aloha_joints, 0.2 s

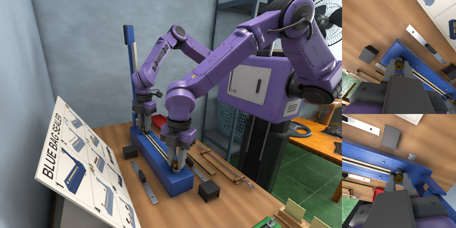R joints 127 18 34 89 -29 -67 28, 548 -155 893, 0 -1 -100, 50 -87 1, 24. L joints 135 -8 13 87 10 -55 62, 547 119 891, 0 0 -100, 49 -87 0, 24. Torso joints 704. Base. Camera 788 493 1231, -46 -81 -37, -87 49 3
[2.362, -0.134, 0.230, 1.525, 0.169, -0.966, 1.086, 0.25, 2.215, 0.320, 0.595, 1.561, -0.500, -1.161, 0.489, 0.25, 0.704, 0.000, 0.000, 0.000]

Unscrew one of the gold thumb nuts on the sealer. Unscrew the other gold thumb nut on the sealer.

[2.379, -0.214, 0.157, 1.524, 0.318, -0.967, 1.418, 0.15, 2.162, 0.381, 0.680, 1.551, -0.572, -1.225, 0.131, 0.15, 0.704, 0.000, 0.000, 0.000]
